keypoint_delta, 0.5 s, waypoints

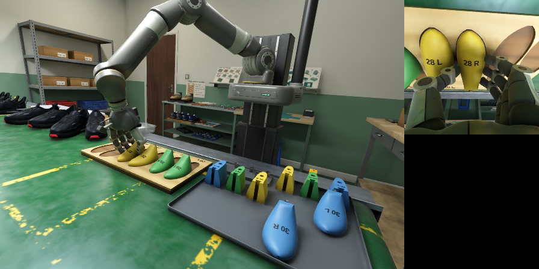R -260 264 720, 15 95 29, -85 -3 52, 49, tips 0 -37 175, 30 35 178, 0 35 178, -30 31 178. Base. Camera 317, 2 26 97, 100 -7 0

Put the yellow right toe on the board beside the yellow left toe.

R499501501506500495498502500t500497500i500503500m500503500r500503500 B500500500
